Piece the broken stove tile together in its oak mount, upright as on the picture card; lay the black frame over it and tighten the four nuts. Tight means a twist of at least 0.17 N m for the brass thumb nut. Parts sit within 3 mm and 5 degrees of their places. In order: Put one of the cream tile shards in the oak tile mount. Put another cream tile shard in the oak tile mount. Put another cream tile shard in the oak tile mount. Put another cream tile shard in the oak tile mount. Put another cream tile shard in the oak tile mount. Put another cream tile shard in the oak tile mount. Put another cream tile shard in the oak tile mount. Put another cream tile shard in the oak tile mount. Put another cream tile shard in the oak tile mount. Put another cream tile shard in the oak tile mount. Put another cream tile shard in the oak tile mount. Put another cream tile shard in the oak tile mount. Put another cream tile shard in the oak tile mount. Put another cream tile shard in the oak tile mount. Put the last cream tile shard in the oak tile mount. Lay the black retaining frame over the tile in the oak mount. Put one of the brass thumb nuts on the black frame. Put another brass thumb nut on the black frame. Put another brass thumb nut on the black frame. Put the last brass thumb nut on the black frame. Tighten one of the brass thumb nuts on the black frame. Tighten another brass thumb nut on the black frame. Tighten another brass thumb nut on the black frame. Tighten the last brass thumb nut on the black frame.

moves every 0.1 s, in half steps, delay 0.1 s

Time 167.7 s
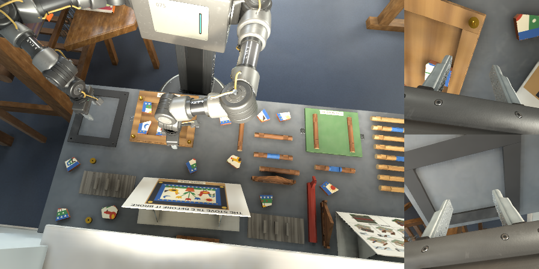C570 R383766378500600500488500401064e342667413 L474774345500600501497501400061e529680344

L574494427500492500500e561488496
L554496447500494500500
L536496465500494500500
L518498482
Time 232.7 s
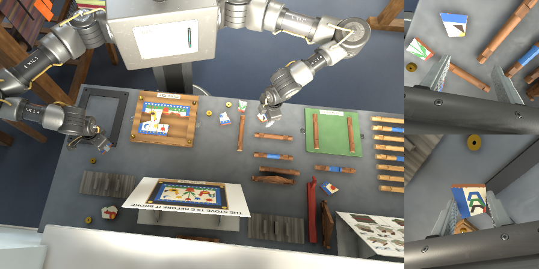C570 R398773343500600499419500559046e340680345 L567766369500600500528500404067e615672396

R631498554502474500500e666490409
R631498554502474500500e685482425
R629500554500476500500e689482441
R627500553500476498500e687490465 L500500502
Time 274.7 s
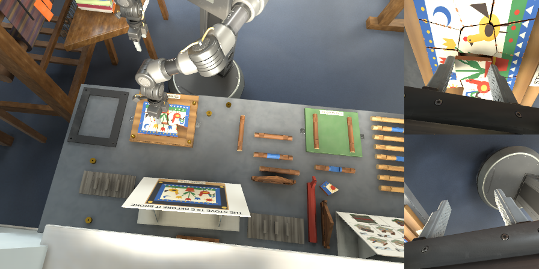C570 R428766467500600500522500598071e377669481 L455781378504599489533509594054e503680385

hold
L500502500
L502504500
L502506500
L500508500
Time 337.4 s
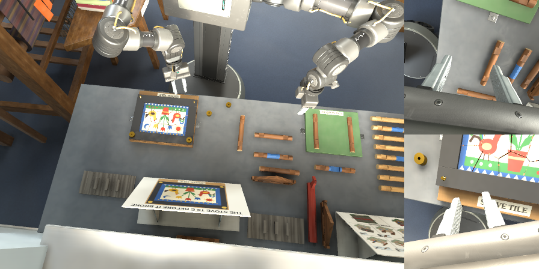C570 R477775406514590459405501470034e426680402 L602751379500600500495500400063e648671414

L494498497
L494498497
R498500502 L496500498
hold
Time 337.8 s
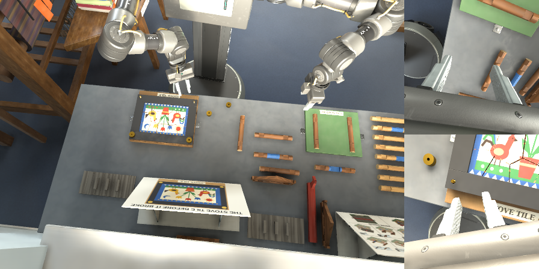C570 R480775405515590460406501467034e429680399 L606751382500600500498500400063e651671419

hold
hold
hold
R513500491506494505504 B500500500
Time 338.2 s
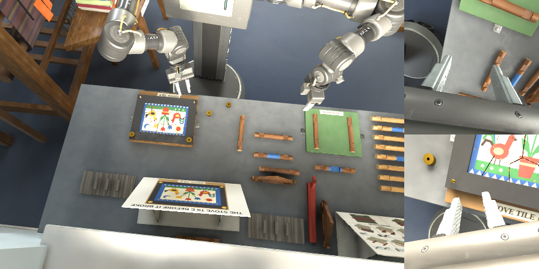C570 R480775405515590460406501467034e429680399 L606751381500600500498500400063e651671419

R530502481511486511500
R556502464520472520500
R578502450528462525500
R595500441534454526500
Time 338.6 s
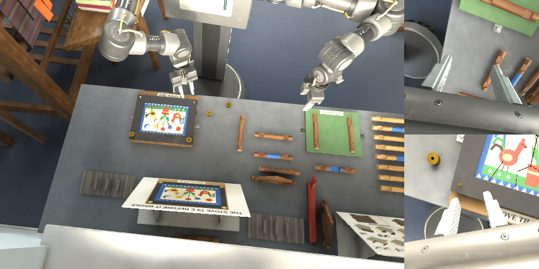C570 R485776402512594467409497458038e431679399 L606751381500600500498500400063e651671418

R597502440536452522500
R586508449534456518500
R567516459527464513500
R539524476515480508500
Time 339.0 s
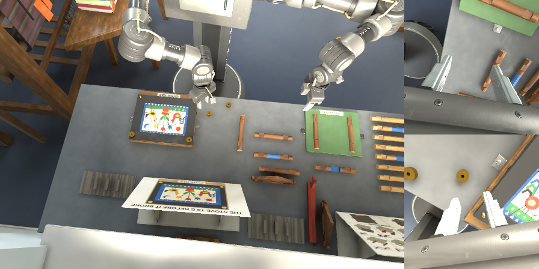C570 R503776390503600493427497431038e448678399 L606751381500600500498500400063e651671419

R513528489506492503500
R500520498
hold
hold
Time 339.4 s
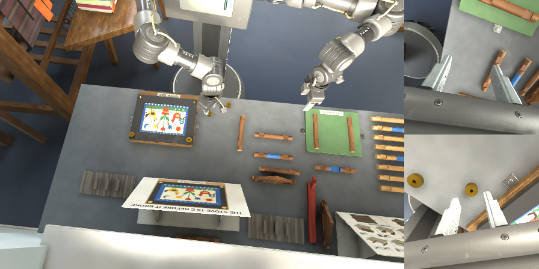C570 R508781387499600501434500425038e457682399 L606751381500600500498500400063e651671419

R500500500
hold
R500508500
R500518500
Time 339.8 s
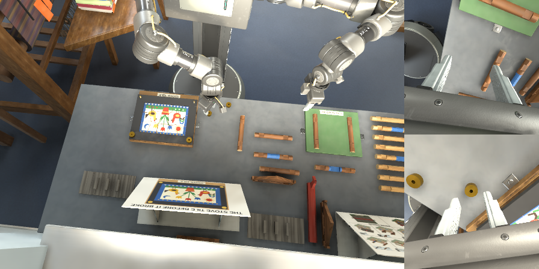C570 R508781387500600500434500425038e457682399 L606751381500600500498500400063e651671419

R500532502
R502544502e510526503
R502546502
R500538500
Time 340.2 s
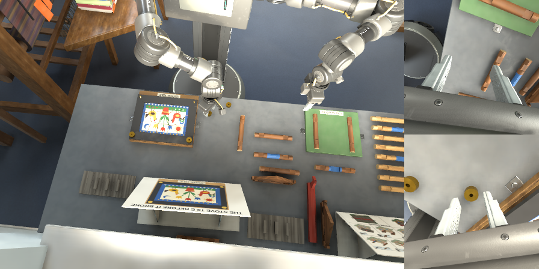C570 R508787387500600500434500425038e458686399 L606751381500600500498500400063e651671419

R498522500
R498510500
hold
R500500500
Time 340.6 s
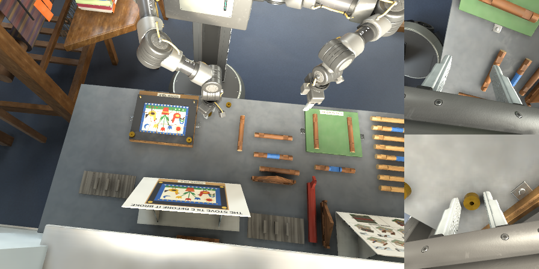C570 R508793387500600500434500425038e459690400 L606751381500600500498500400063e651671419

R500500500498500500476
hold
hold
hold
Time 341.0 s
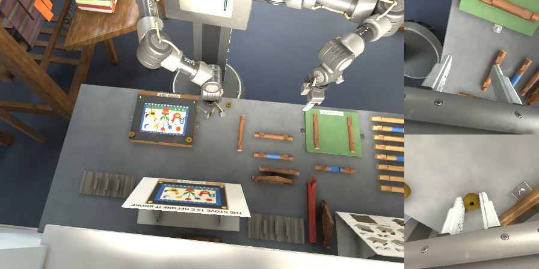C570 R508793387500600499434499425024e459690400 L606751381500600500498500400063e651671419

hold
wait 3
R500480500
R498458502
R485428505500492500500
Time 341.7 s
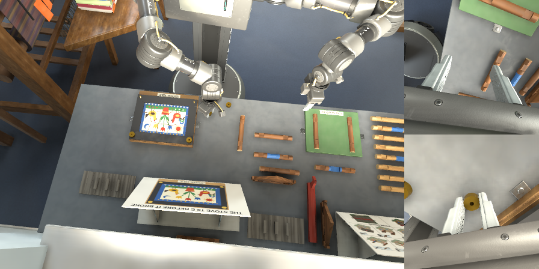C570 R509790387500600499434499425024e459689400 L606751381500600500498500400063e651671419

R465410508502480500500
R428422515502460500500
R391454521502442500500
R371482525502430500500
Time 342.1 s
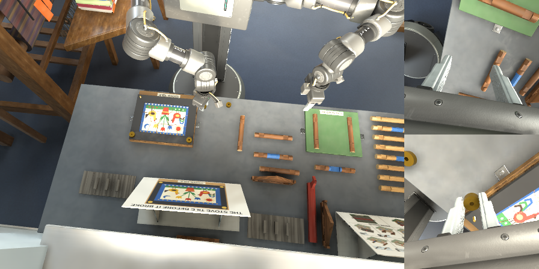C570 R499776389500600499449499414024e450676399 L606751381500600500498500400063e651671419

R367494526502426500500
R364498528502424500500e383466520
R366500528502426500500
R366498528500426500500
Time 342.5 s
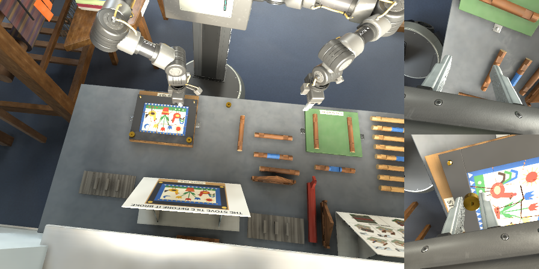C570 R473774394500600500497500400024e427669401 L606751381500600500498500400063e651671419

R366498528500426500500e371498543
R364500528500426500500e370508553
R371502527502428500500e371520561
R385500524502434502500e387516563
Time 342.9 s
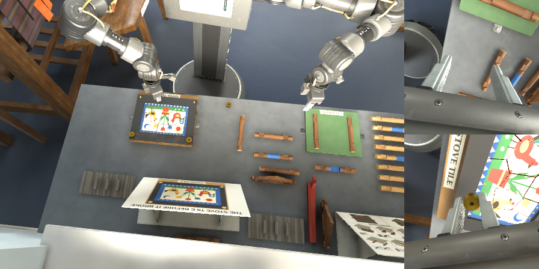C570 R446774400501600500546499411024e402667410 L606751381500600500498500400063e651671419

R403498520500444502500e414508557
R430498515500460502500e441498544
R455500509500474500500e467496529
R477500504500486500500e484498514
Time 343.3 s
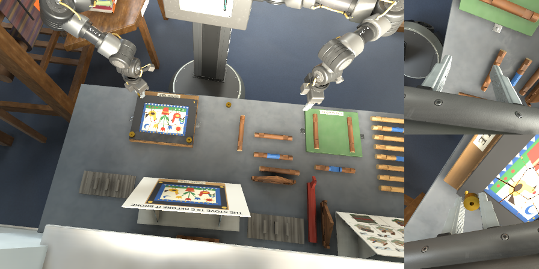C570 R429774404500600500574500432024e383669421 L606751381500600500498500400063e651672419

hold
hold
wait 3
R500502502
R502506504
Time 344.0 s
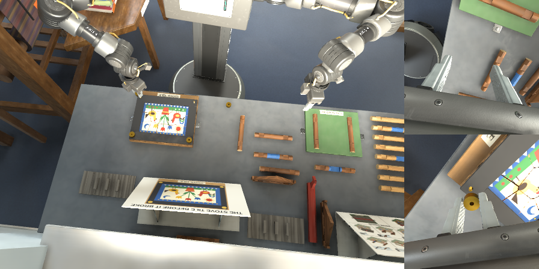C570 R427774404500600500576500435024e381669423 L606751381500600500498500400063e651671419

R502510504
R504510504e498516498
R502512504e496522500
R502512504e496524500
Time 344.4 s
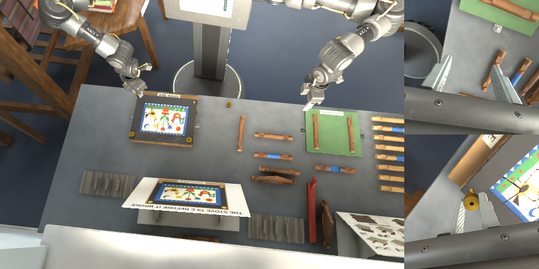C570 R427776405500600500576500435024e381671423 L606751381500600500498500400063e651671419

R502512502e496520500
R500512500e500516498
R500512500e498514500
R500512500
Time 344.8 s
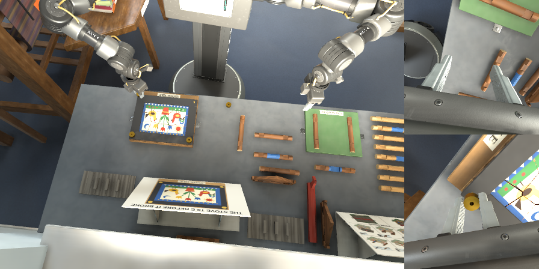C570 R428778405500600500576500435024e380674423 L606751381500600500498500400063e651671419

R500510500
R500510500
R500510500
R500508500
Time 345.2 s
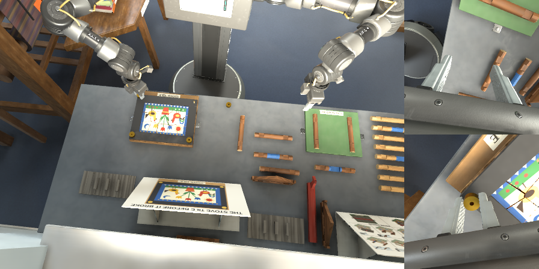C570 R428780405500600500576500435024e380677423 L606751381500600500498500400063e651672419

R500506500
hold
R500502500
hold
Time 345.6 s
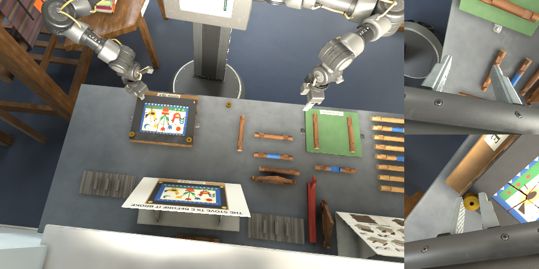C570 R428782405500600500576500435024e380678422 L606751381500600500498500400063e651672419

hold
hold
L481506504500500500475
L461512510500498500500
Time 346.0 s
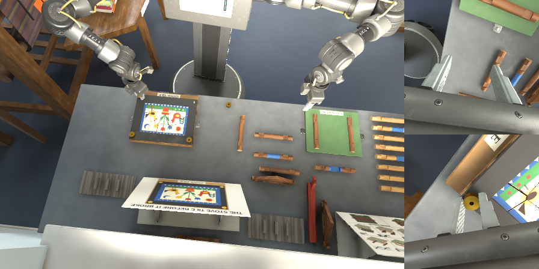C570 R428782405500600500576500435024e380678422 L606751381500600500498500400063e651672419

L428524517e467482452
L403532520500496500500
L383538526
L376540529500496500500
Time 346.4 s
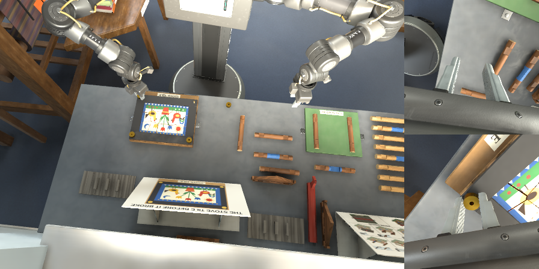C570 R428782405500600500576500435024e380678422 L593755384500600500500500400038e644669410

L372542531500496502500
L370542529500496502500e374506398
L370542529500496502500e361512405
L370542529500496502500e352520416
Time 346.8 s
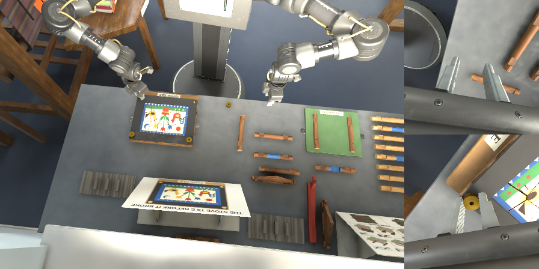C570 R428782405500600500576500435024e380678422 L569763390500600500503500400038e623669390

L374542529500496502500e346530434
L376542529500496502500e349532446
L393544525500496500500
L415544521
